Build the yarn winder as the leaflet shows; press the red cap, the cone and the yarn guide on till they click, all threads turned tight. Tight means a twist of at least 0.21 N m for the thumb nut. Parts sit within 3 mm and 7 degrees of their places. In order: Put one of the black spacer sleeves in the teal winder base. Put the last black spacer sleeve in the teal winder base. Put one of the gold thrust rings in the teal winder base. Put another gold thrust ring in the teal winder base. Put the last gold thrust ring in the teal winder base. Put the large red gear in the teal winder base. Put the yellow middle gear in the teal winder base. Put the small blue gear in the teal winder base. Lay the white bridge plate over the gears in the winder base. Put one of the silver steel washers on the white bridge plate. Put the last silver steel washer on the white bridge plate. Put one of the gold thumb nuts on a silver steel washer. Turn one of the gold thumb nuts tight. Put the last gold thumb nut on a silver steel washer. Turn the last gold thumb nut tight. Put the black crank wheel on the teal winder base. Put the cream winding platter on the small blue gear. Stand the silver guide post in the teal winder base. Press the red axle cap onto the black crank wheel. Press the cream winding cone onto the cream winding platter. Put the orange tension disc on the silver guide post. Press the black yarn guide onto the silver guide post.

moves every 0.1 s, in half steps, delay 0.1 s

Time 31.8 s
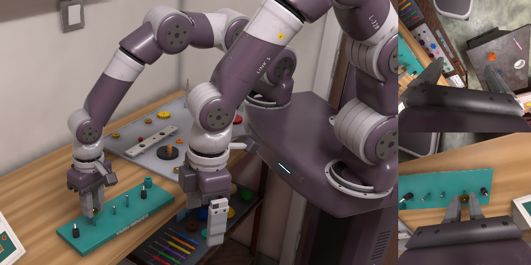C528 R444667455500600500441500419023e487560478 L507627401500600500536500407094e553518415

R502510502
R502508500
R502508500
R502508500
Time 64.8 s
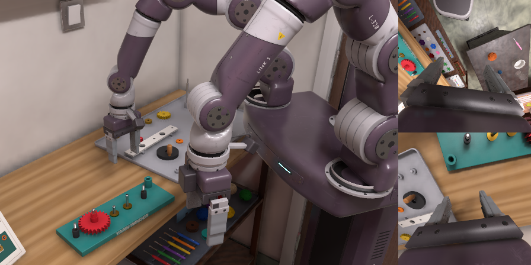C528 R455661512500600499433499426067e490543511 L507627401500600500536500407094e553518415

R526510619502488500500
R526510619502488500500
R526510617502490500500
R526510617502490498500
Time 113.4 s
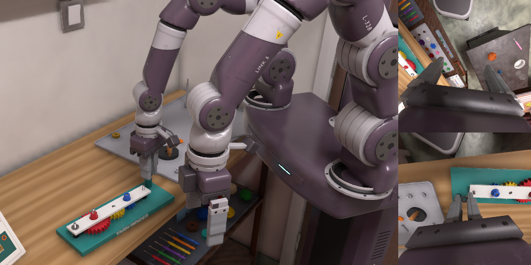C528 R473663488500600501450501413017e504543498 L507627401500600500536500407094e551517415

R489510482
hold
R502500500
hold
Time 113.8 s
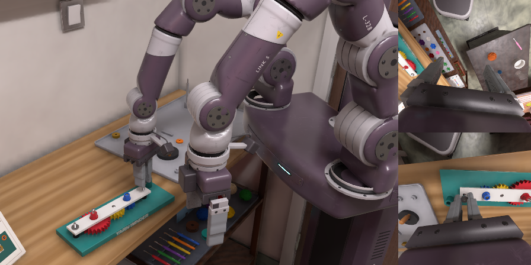C528 R471665485500600500450500413017e502546495 L507627401500600500536500407094e552517415

hold
hold
hold
R502498502
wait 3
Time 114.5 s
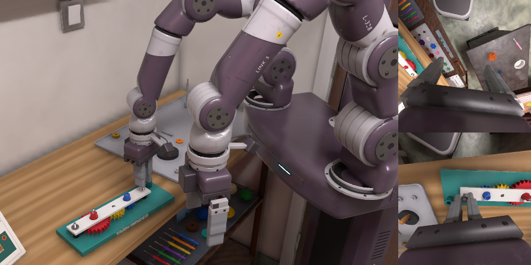C528 R471665485500600500450500413017e502546496 L507627401500600500536500407094e552517415

R502500500
R502504500
R502506500
R500508500
R500508500
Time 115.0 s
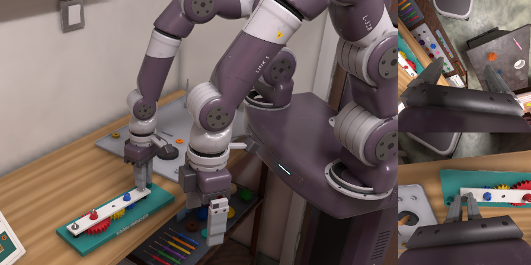C528 R471666485500600500450500413017e501547495 L507627401500600500536500407094e552517415

R502508500
R502508500
R502508500
R502508500
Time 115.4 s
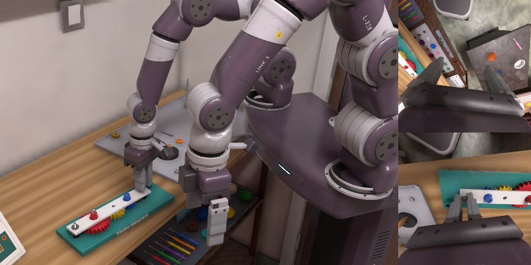C528 R471668485500600500450500413017e500549495 L507627401500600500536500407094e552517415

R502508500
R502508500
R502508500
R502506500
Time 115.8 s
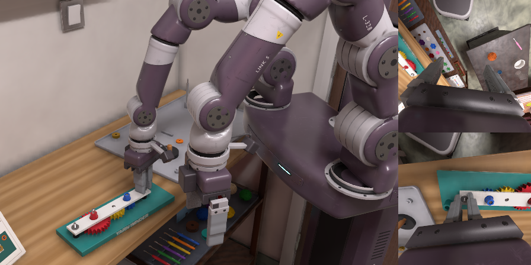C528 R471671485500600500450500413017e499550495 L507627401500600500536500407094e552517415

hold
hold
R502500500500502500510
R502496502
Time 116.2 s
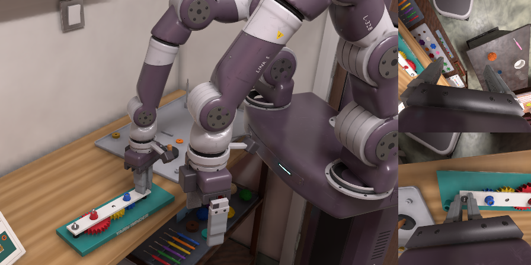C528 R471671485500600500450500413019e499551495 L507627401500600500536500407094e551517415

R502484502500500500500
R500468508
R501458537500496500500
R498456571500494500500
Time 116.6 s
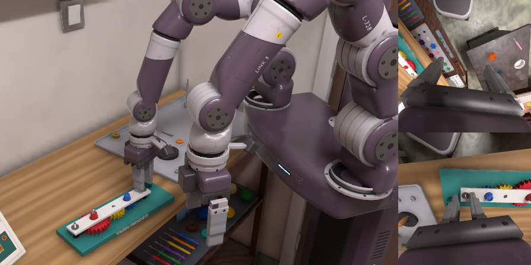C528 R471668486500600500450500414027e500548496 L507627401500600500536500407094e552517415

R495470599500490500500
R492486615500486498516
R493498621502486498500
R495504621502486500500
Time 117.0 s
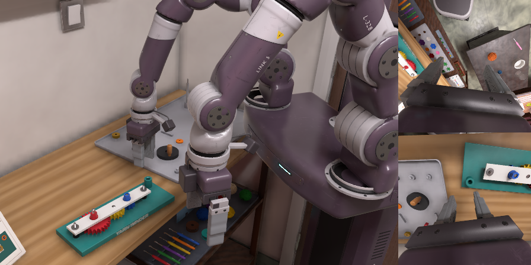C528 R469661508500600499457499410043e502542508 L507627401500600500536500407094e552517415

R497508622502486500500
R497510622504486501500
R495512621504486501500
R495512621502486500500
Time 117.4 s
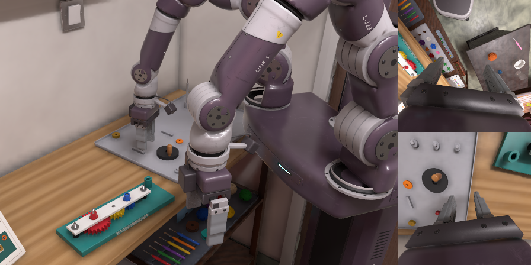C528 R468663534500600499467499406043e500544524 L507627401500600500536500407094e552517415

R495510621502486500500
R495510621504486501500
R495512621504486499500
R495512621504486499500
